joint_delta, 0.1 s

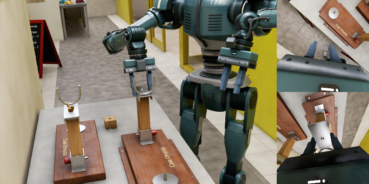R joints 66 23 -64 96 65 -92 12, 493 -32 1051, 17 22 -96, -79 61 0, 48. L joints 110 71 -109 122 81 -71 -138, 443 288 1106, 35 -6 -94, -17 -98 0, 40. Torso joints 508. Base. Camera 1373 740 1477, -70 -63 -34, -65 76 -6

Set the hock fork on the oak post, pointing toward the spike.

R498500499500498502500520 B500500500
